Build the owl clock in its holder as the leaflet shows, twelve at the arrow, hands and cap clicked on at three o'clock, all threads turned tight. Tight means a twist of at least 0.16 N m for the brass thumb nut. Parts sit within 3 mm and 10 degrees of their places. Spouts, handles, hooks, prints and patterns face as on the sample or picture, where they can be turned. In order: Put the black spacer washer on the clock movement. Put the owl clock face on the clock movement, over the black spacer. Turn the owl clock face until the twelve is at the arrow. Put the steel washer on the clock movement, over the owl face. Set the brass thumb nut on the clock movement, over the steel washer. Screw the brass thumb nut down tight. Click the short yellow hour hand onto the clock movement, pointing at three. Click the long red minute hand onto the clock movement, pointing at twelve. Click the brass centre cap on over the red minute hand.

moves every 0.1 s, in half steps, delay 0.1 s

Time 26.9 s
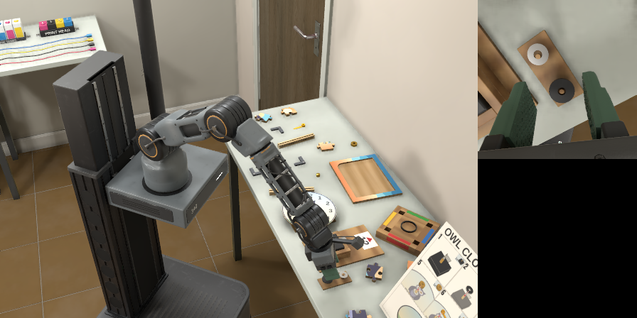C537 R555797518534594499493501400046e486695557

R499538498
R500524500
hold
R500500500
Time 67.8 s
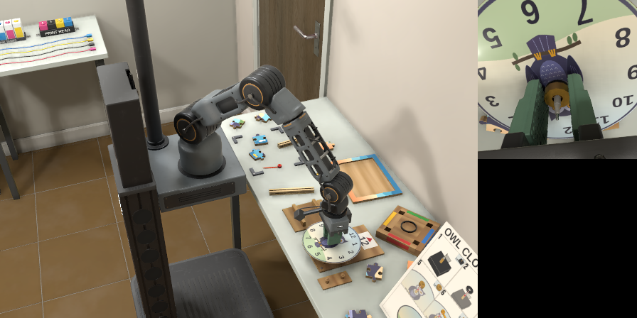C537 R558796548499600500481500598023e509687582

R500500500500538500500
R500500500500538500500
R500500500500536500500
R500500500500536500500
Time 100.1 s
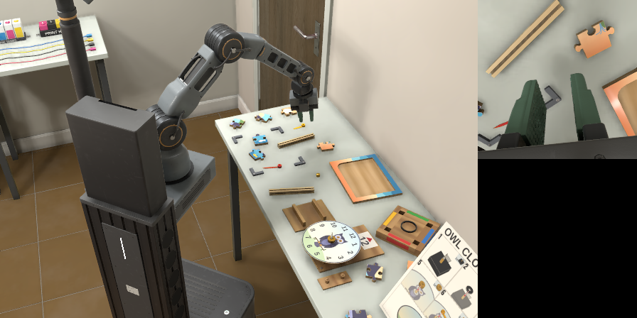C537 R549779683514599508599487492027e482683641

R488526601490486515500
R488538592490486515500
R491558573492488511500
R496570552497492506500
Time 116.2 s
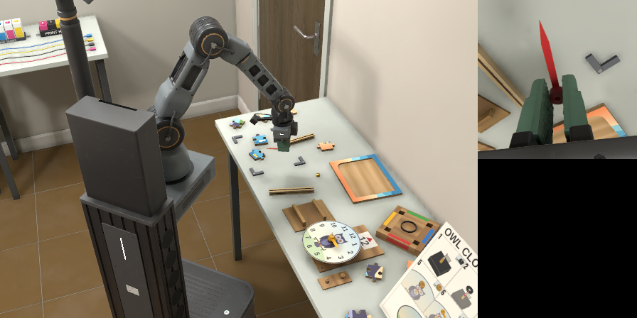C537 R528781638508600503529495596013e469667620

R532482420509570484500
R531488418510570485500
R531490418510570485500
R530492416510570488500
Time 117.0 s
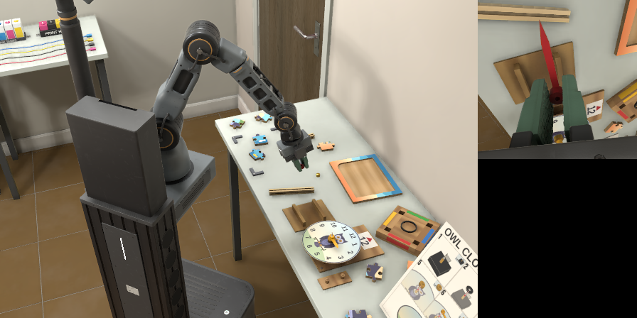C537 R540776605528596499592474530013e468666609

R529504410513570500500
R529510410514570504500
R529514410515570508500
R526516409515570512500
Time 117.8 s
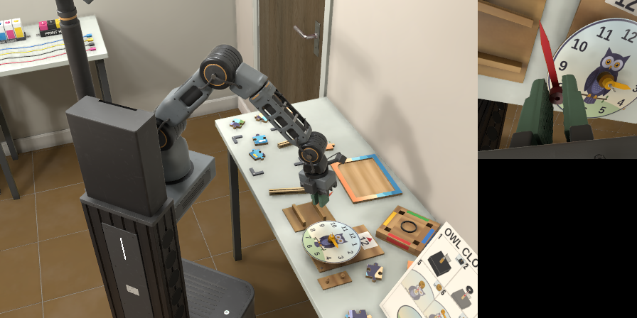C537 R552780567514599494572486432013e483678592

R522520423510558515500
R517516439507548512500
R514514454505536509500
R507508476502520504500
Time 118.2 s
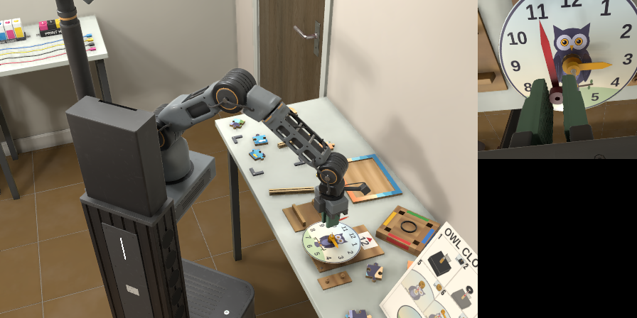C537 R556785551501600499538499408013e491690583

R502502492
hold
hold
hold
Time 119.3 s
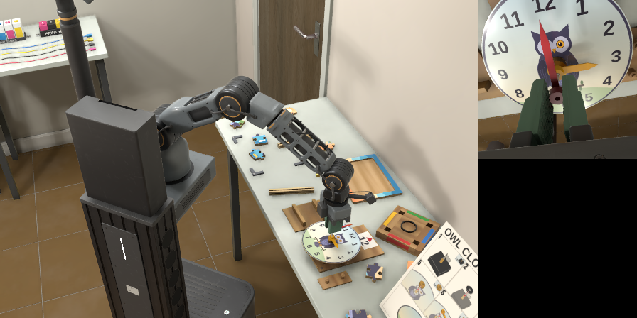C537 R558786548499600500530500405013e492694581

R500526500
R500530500500498500500
R500524500
R500518500500500500500
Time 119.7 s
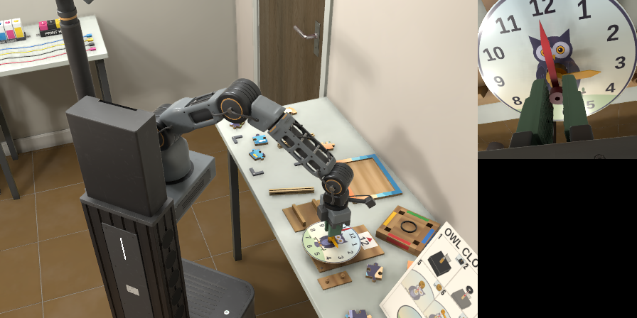C537 R558790548499600500530500405013e493696580

R500516500
R500510500
hold
R500506500
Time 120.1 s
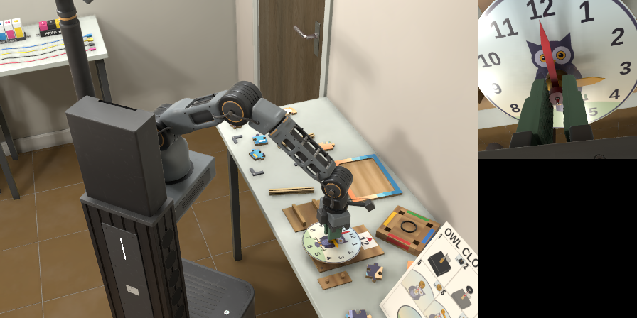C537 R558792548499600500531500405013e494697580

hold
R500506500500500500514
R500502500
R500500500
hold
R500496500
R500476504
R499456516499498498500
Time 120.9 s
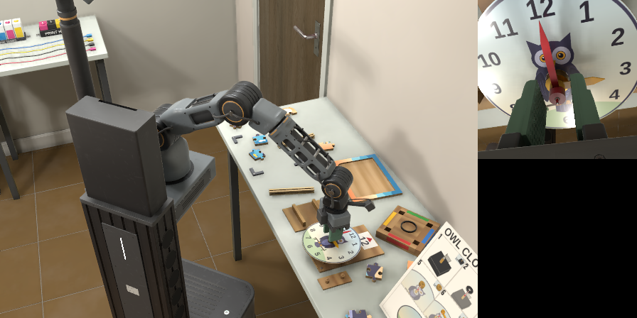C537 R558792548499600500531500405027e494697580

R500446547496492493500
R501450579493486488500
R501462601492482481500
R503476609493482479500
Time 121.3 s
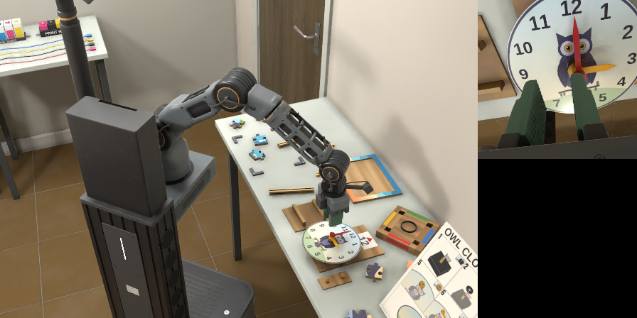C537 R558782557504600498535496407027e490687586

R504486614494480480500
R502490614496478484500
R500492615499478489500
R500496615502478495500
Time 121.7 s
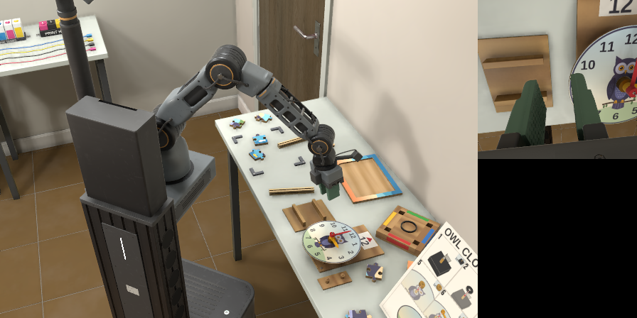C537 R559779580519598494548486413027e484678598

R498502616503476501500
R496506617502476508500
R496508616501478515500
R495514614501478520500
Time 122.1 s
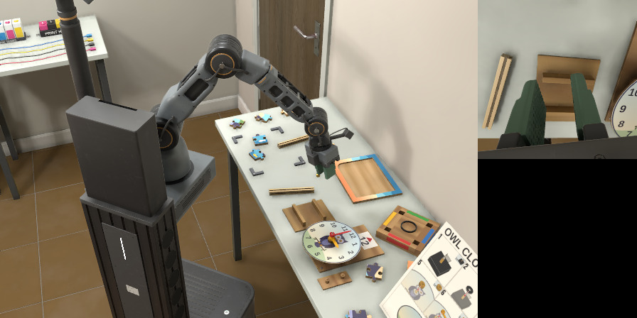C537 R558779604519598498561487422027e483676608

R494526608500478521500
R494538600500478521500
R497556583498482517500
R498570560499488512500
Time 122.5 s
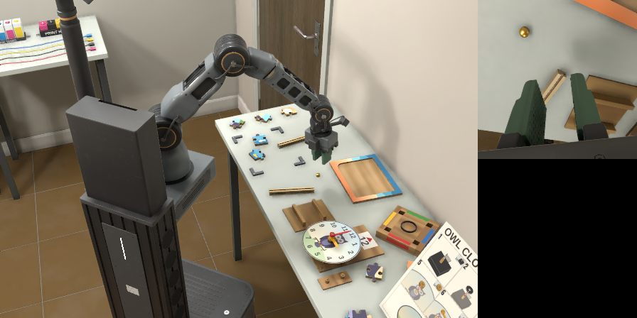C537 R557784627505600500574496433027e489681618

R497568533501494506500
R499552514
R501528502500500500500
hold
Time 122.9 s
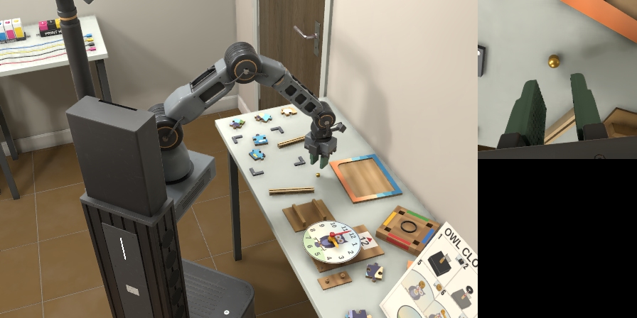C537 R557797636499600500578500437027e495690623

hold
hold
R500500500
R500502500
R499512503
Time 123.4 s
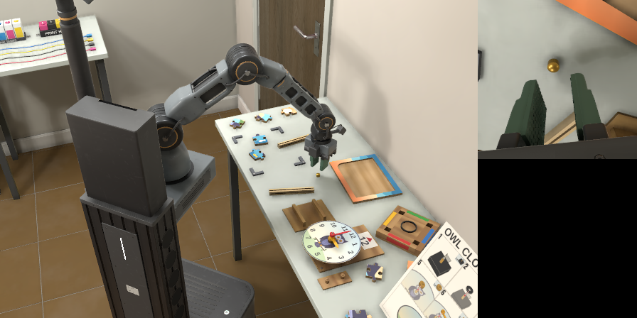C537 R557798636499600499578500437027e496691623

R498526505
R499538507
R501542506
R500536504
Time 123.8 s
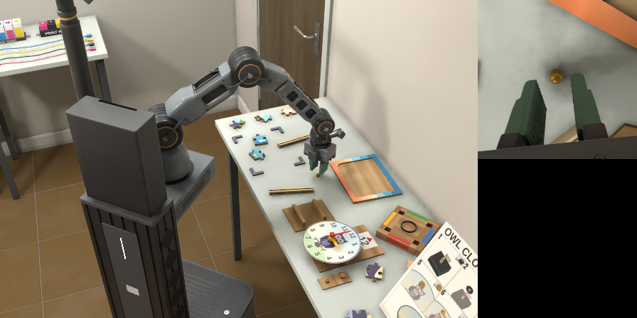C537 R557804637499600499578500437027e498694624

R498528501
R500518500
R500510500
R500504500
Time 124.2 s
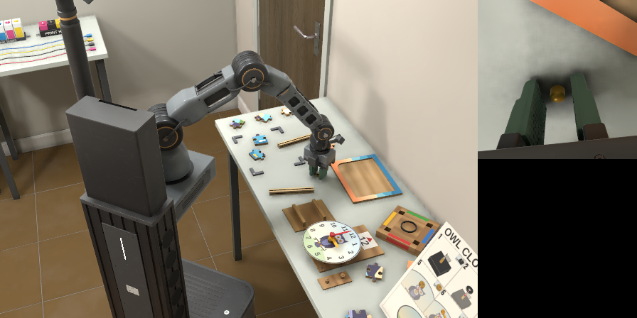C537 R557809637499600499578500437027e500698625

hold
R500500500500500500473
hold
hold
hold
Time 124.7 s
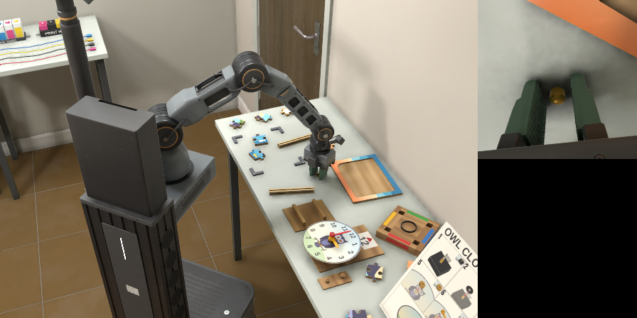C537 R557810637499600499578500437023e500698625

hold
hold
hold
hold
R500476500
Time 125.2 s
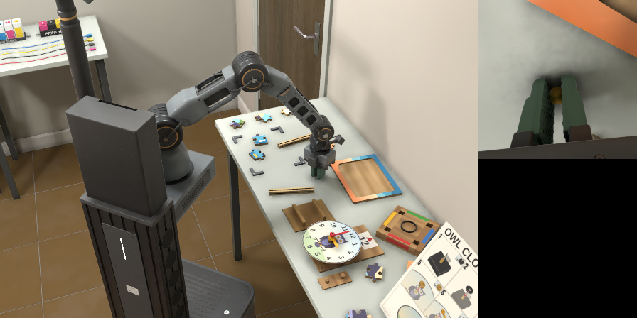C537 R557810637499600499578500437012e500698625

R499452498
R500426496
R501414488502502499500
R502408474502506495500
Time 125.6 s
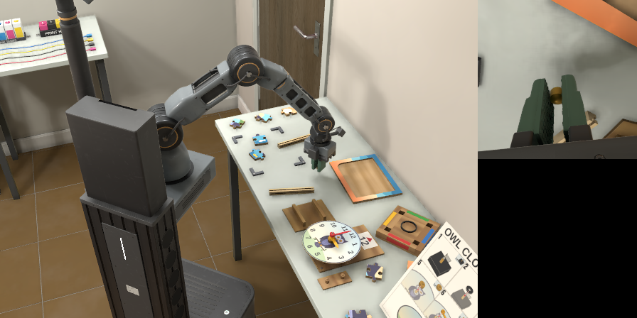C537 R557798636500600500578500437012e497692624

R503414458501510493500
R504428435501514488500
R505446416502520483500
R506466400501524481500
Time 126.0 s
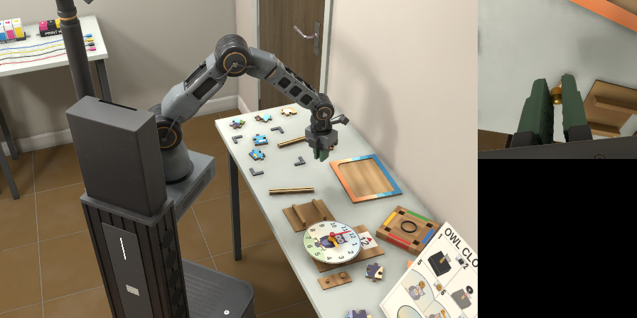C537 R557782626507600500572495431012e488681618

R505482391501524481500
R505496389500524487500
R504500387498526492500
R502506388499526498500
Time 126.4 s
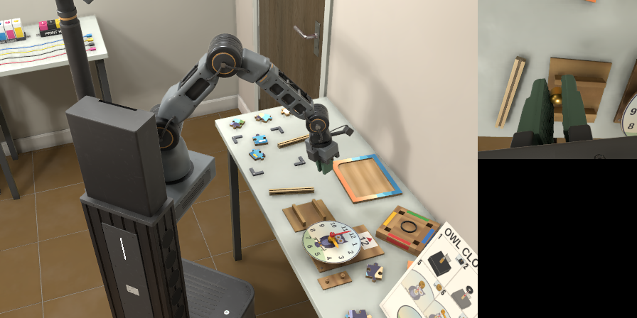C537 R558778603518598499558489419012e483676609

R502508388499526503500
R499512387502526508500
R500512389501524511500
R498516390502522512500
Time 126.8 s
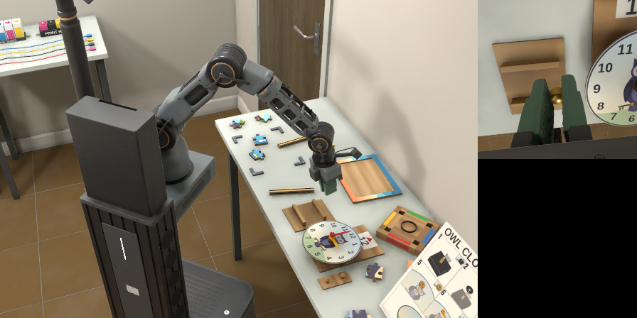C537 R558780580515599497542491410012e485678599

R499516392503522514500
R499516399505520513500
R499516408505518513500
R499514426504514512500
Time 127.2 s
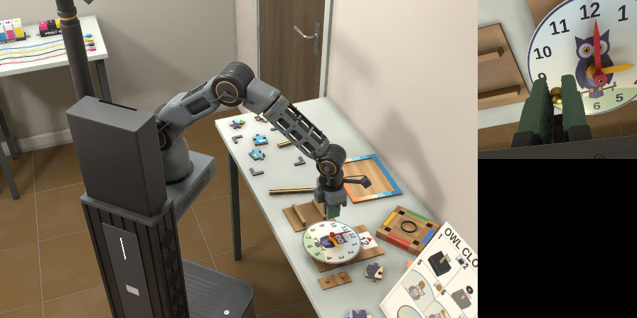C537 R558784555503600499527498404012e490689585

R500512444503512510500
R499506469
R499502489
hold
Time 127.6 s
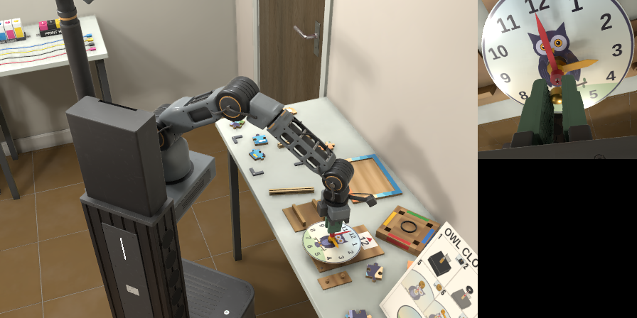C537 R558786547499600500521501402012e492694581

hold
R501508502
R501516502
R501520502
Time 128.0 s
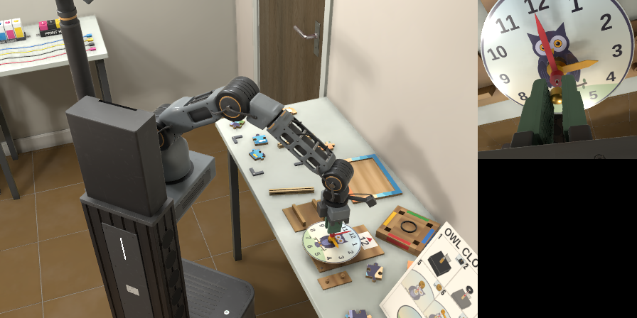C537 R558787548499600500522500402012e492694581

R501518502
R500514500
R500512500
hold
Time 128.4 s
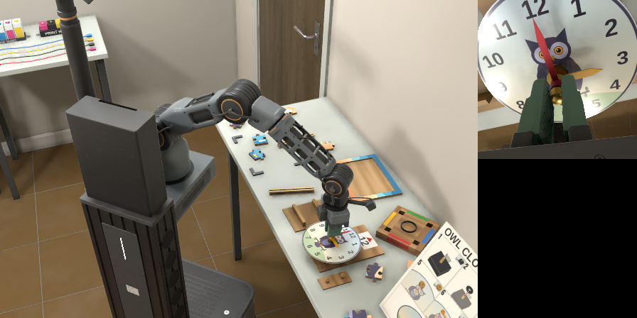C537 R558790548499600500522500402012e493696580

R500508500
hold
hold
R500510500
R500514500
R500516500
R500520500
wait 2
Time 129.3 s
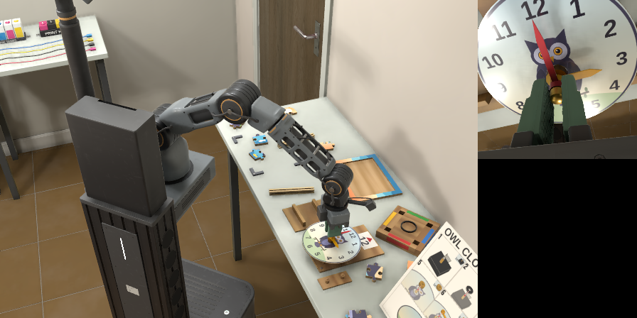C537 R558790548499600500522500402012e494696580

R500518500
hold
R500516500500500500515
R500510500
R500502500
R500500500
R500496500
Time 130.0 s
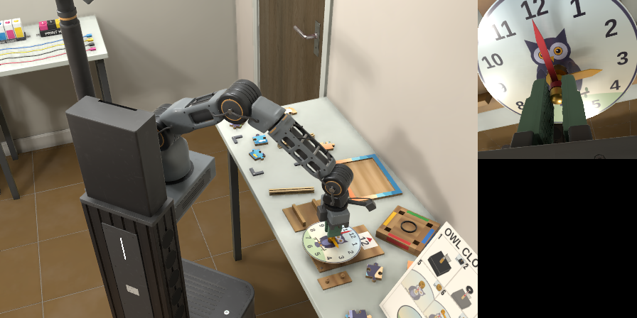C537 R558790548499600500522500402015e493696580

R500480500
R500460500
R504442500498500496500
R512432496495500491533
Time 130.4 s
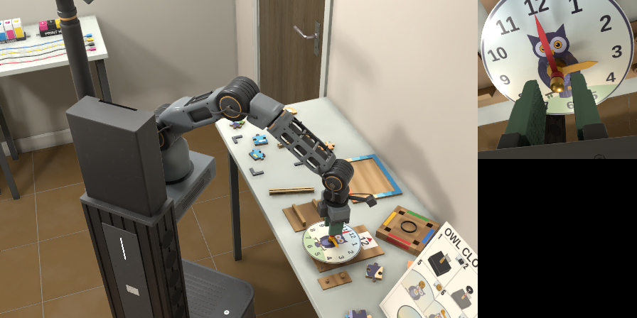C537 R558785548499600500522500402027e492694581

R526434493492500481500
R536446490490500476500
R537458489488500473500
R536464490486500473500
